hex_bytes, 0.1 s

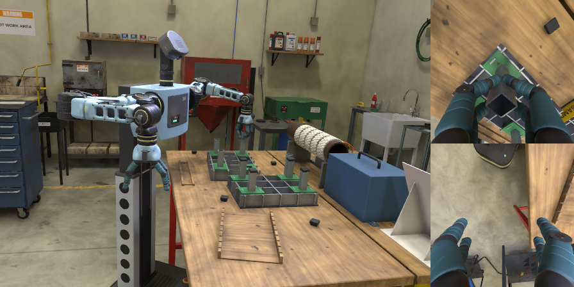R -195 405 999, 0 100 0, 100 0 5, 112, tips 19 -64 131, 19 64 131, -19 64 131, -19 -64 131. L 194 452 1927, -1 100 0, 77 1 -64, 0, tips 20 7 129, 19 -9 130, -19 -11 130, -19 9 130. Base. Camera 619, 1 25 97, 100 -6 0

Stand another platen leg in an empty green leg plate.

80080080080080080000080080080080080080080080080080080080080180082D800800800FFF800800800800800800800800800800800800800800800
